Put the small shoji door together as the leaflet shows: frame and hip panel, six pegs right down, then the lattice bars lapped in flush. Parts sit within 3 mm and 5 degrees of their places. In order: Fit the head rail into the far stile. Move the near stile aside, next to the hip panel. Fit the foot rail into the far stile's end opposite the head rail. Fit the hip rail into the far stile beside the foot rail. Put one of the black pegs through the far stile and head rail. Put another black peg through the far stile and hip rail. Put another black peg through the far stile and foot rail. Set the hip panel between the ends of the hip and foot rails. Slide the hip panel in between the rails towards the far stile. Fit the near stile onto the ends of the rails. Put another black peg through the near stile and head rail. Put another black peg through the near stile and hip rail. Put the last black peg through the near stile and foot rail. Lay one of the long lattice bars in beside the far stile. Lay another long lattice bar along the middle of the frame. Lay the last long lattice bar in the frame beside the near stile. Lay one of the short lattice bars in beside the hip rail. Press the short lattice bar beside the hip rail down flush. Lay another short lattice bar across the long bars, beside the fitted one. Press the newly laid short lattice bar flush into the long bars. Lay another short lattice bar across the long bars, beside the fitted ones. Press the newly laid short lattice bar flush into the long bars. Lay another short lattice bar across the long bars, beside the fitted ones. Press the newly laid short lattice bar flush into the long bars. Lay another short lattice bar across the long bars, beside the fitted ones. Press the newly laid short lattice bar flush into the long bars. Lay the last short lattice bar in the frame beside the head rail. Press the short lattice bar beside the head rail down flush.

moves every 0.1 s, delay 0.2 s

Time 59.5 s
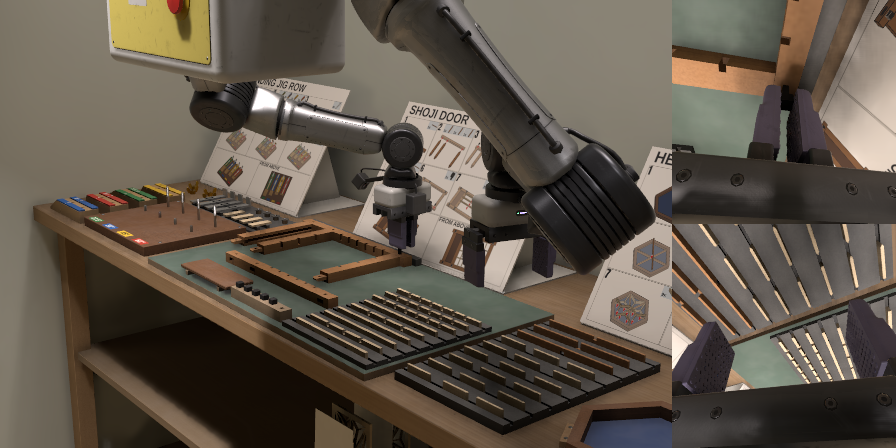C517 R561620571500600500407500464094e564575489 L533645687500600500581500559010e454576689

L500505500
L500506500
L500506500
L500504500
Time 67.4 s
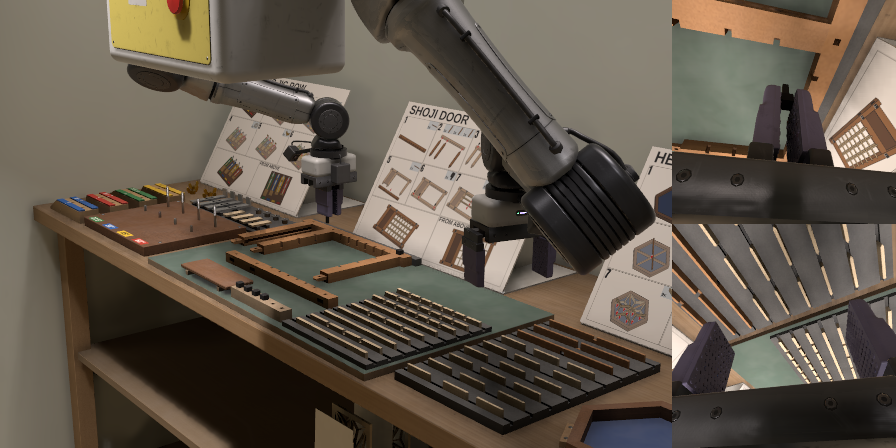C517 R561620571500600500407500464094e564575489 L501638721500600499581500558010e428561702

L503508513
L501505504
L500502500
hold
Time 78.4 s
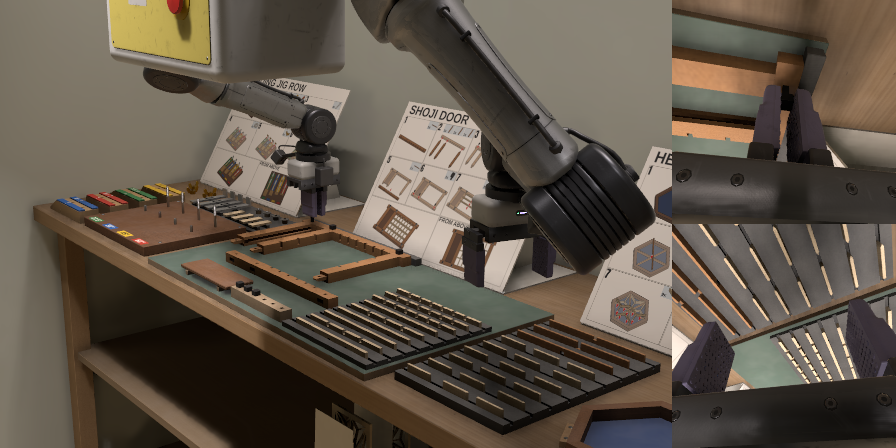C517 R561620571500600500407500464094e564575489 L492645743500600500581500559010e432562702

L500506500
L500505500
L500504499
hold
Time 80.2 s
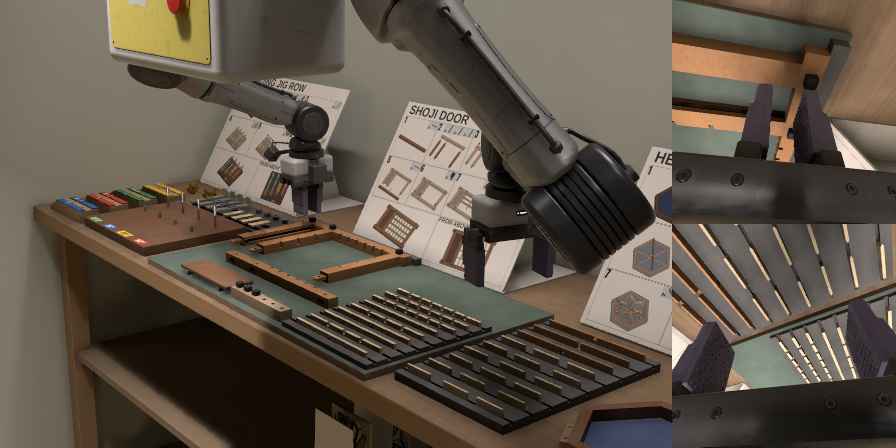C517 R561620571500600500407500464094e564575489 L486640735500600501581499559030e418556703

L464495454
L463498453
L463500453
L463501453
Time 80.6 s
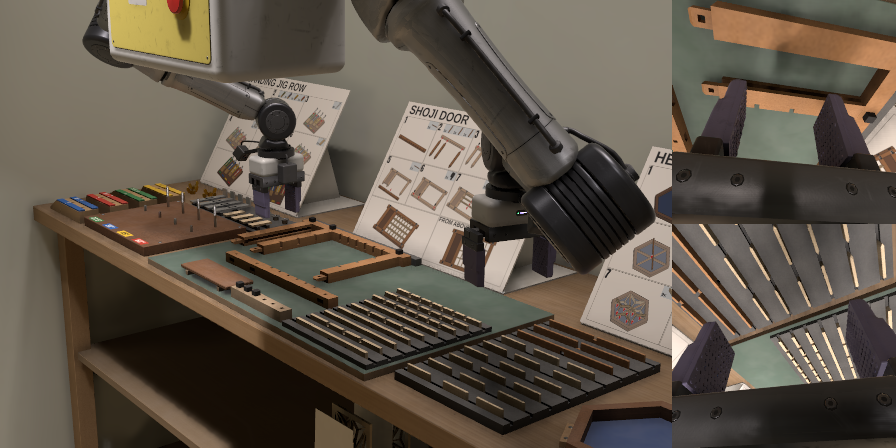C517 R561620571500600500407500464094e564575489 L471637716500600500581500559064e402546702

L465502455
L465505456
L467508458
L468510459
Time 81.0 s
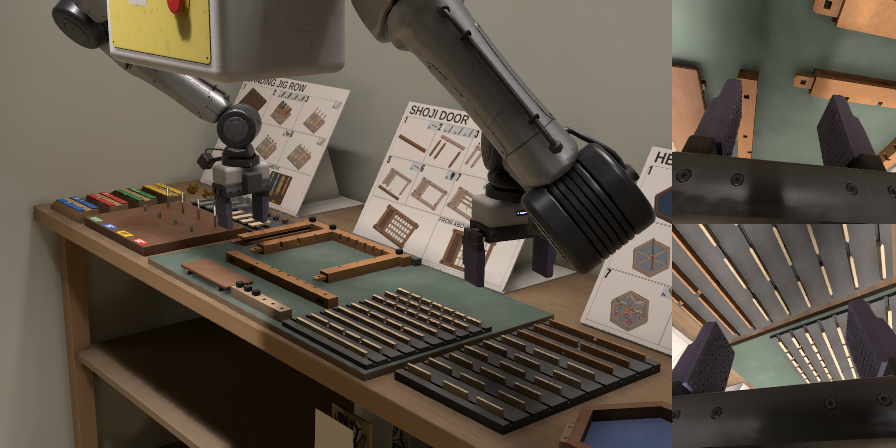C517 R561620571500600500407500464094e564575489 L456638697500600500581500559064e393538700

L473509466
L480507475
L490504486
L496501495
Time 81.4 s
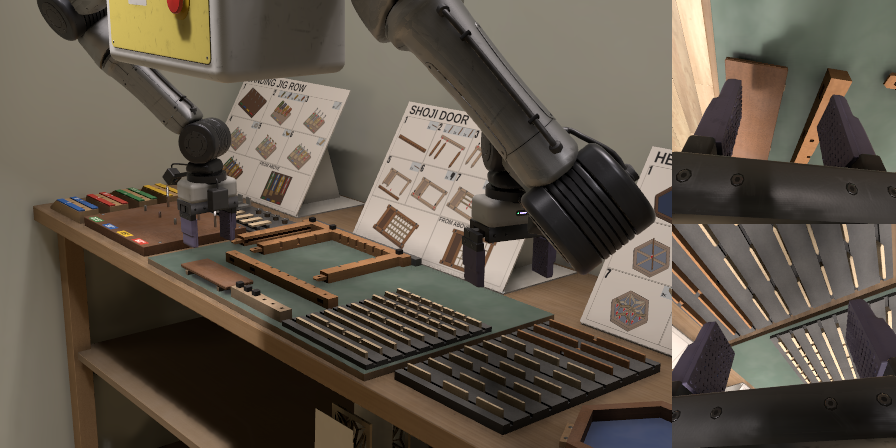C517 R561620571500600500407500464094e564575489 L444642682500600500581500559064e389537698

hold
hold
L500510499
L500519498
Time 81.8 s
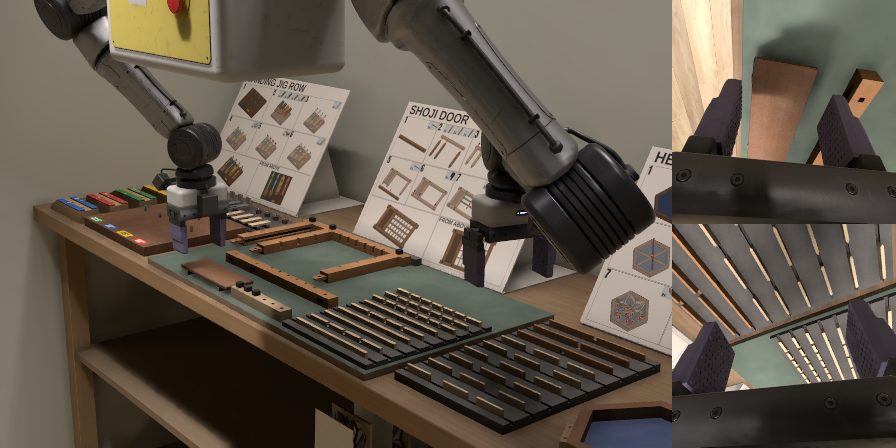C517 R561620571500600500407500464094e564575490 L442642680500600500581500559064e389537698

L500522498
L500517500
L500510500
hold
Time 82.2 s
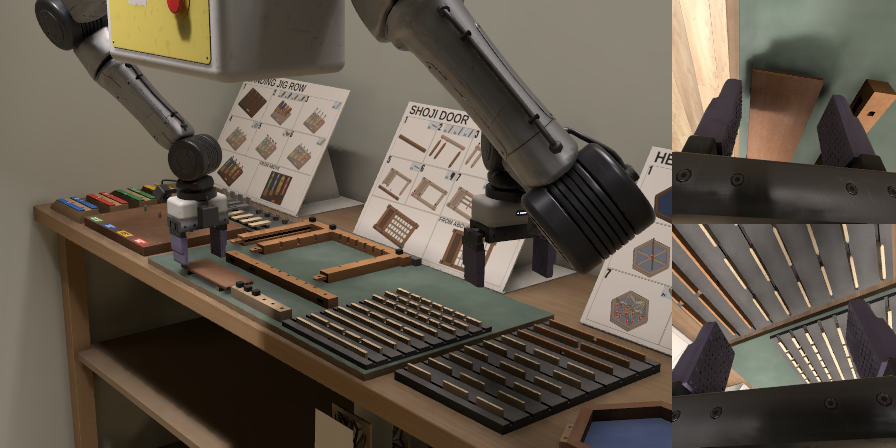C517 R561620571500600500407500464094e564575490 L442649679500600500581500559064e390543696

hold
L499500501500500500460
L500500501500500500460
L500500500500499500460
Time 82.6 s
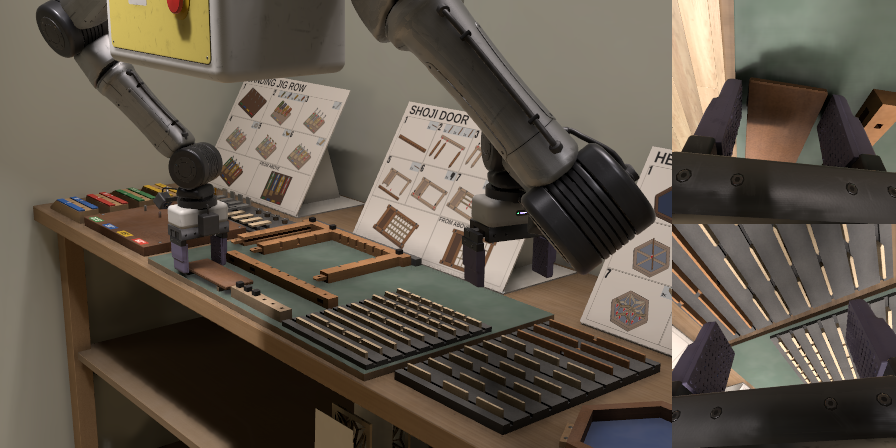C517 R561620571500600500407500464094e564575490 L442651679500600500581500559064e390544696

hold
L500500500500500500460
L500500500500501500460
L500499500500500500490
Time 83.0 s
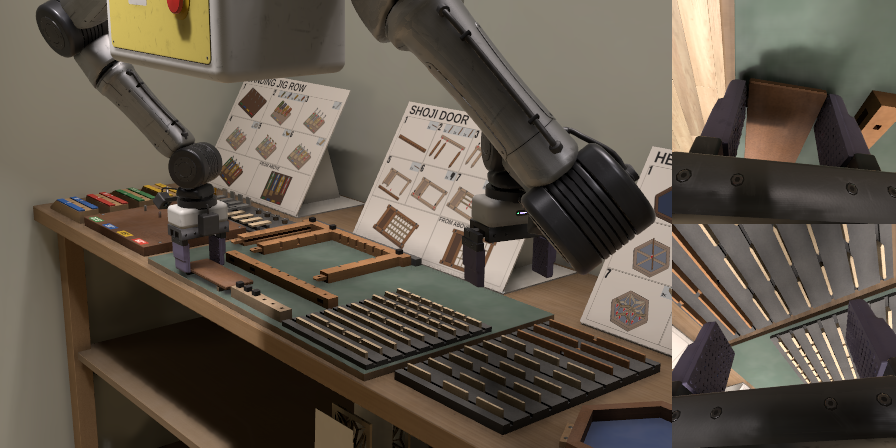C517 R561620571500600500407500464094e564575490 L442651679500600500581500559055e390544696

L500495500500500500490
L500490500500500500490
L500484501500499500500
L499481501500497500500
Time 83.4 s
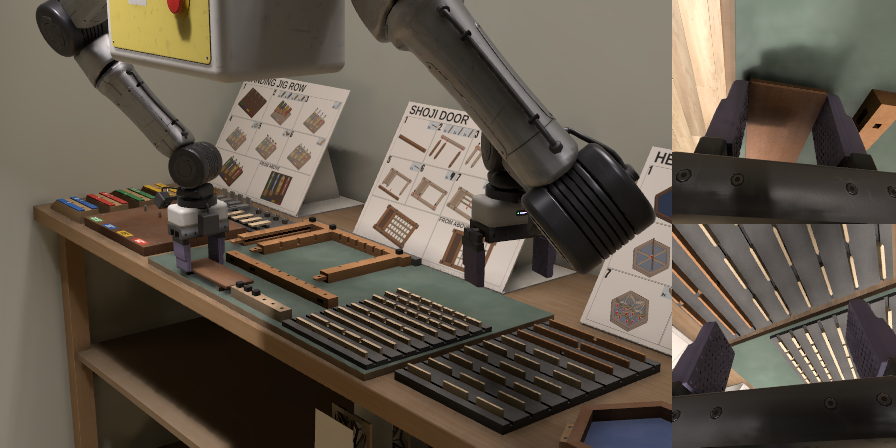C517 R561620571500600500407500464094e564575489 L442649679500600500581500559054e390542696

L497484502500492500500
L496491502500486500500
L495496503500482500500
L495498504500481500500
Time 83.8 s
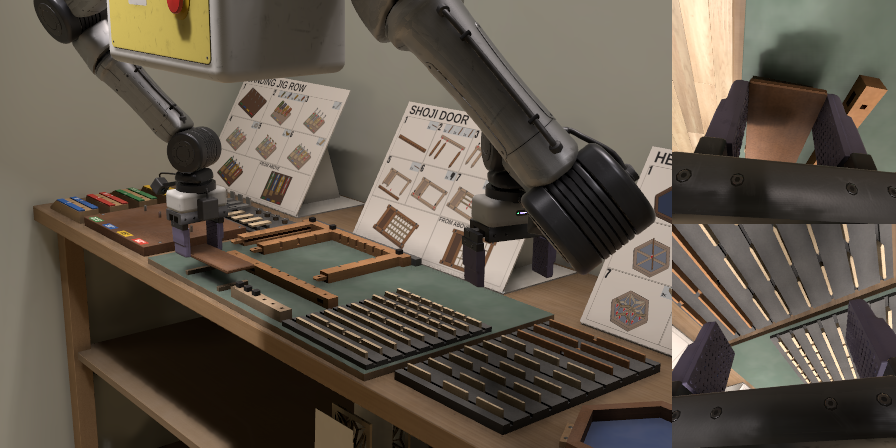C517 R561620571500600500407500464094e564575489 L441643680500600500576500565054e389537698

L494498504500481500500
L494499504500481500500
L494499504500481500500
L494500504500481500500
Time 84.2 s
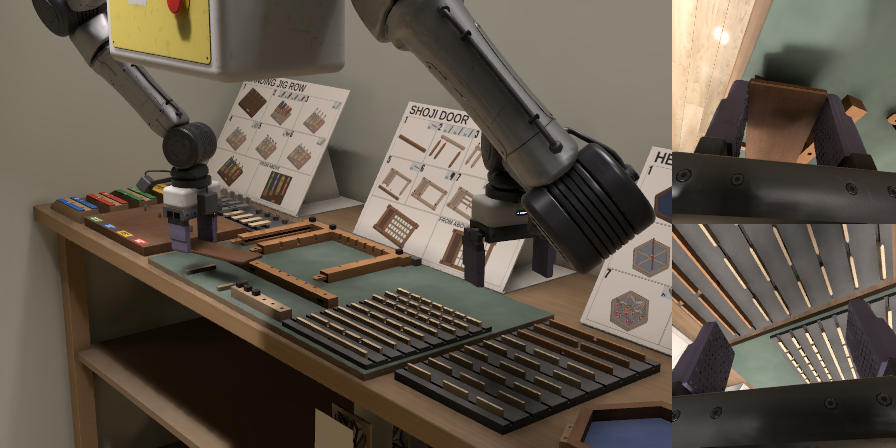C517 R561620571500600500407500464094e564575489 L439642681500600500555500583054e388534698

L494500504500481500500
L494500504500481500500
L494500504500481500500
L494500504500481500500
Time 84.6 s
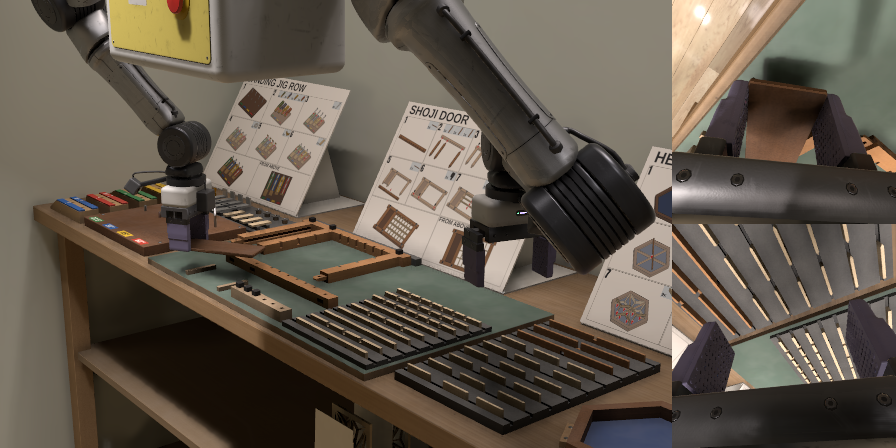C517 R561620571500600500407500464094e564575489 L437642683500600500530500595054e387532698

L495500504500481500500
L494500504500481500500
L494501504500481500500
L494501504500481500500
